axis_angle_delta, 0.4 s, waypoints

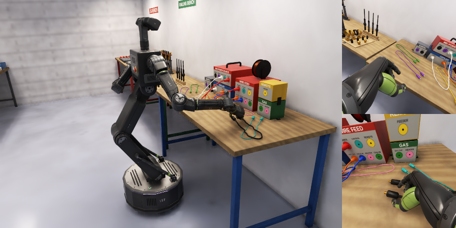R 501 -443 842, 15 66 -74, 97 -23 -1, 23, tips 15 20 124, 15 73 125, 7 43 74, -10 40 66, -22 39 60. L 161 441 972, 55 -60 -58, -74 -67 0, 19, tips 15 -23 124, 15 -71 125, 6 -43 74, -10 -41 65, -21 -39 60. Base. Camera -424 -1800 1457, 30 89 -34, 94 -34 -5

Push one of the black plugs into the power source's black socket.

right position: 0.0 0.1 -0.4; rotation: -0.39 -0.06 -0.92 0.2; thumb: 0.1 0.0 0.0; index: 0.0 -0.1 0.0; middle: 0.0 0.0 0.0; ring: 0.0 0.1 -0.1; little: 0.0 0.0 0.0
left position: 0.0 0.0 0.0; gripper: 1.8; thumb: -0.1 0.0 0.0; index: 0.0 0.0 0.0; middle: 0.0 0.0 0.0; ring: 0.0 0.0 -0.1; little: 0.1 0.0 -0.1
base: 0.0 0.0 0.0
